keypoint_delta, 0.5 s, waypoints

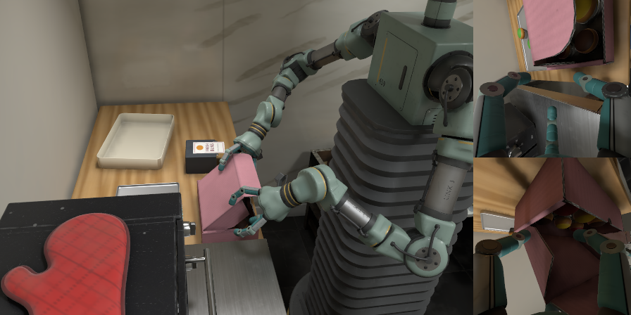R -5 761 1062, -54 59 -60, 42 -43 -80, 78, tips 0 -47 147, 41 23 147, -42 24 147. L 33 728 817, -71 67 23, 68 57 45, 77, tips 0 47 147, 40 -23 146, -40 -23 147. Base. Camera 870, 1 55 84, 100 -3 0

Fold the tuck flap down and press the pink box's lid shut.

R500501500502497496499501504t500500500i500500500m503500499 L462403514575493553534546553t500500500i500500500m500500500 B500500500
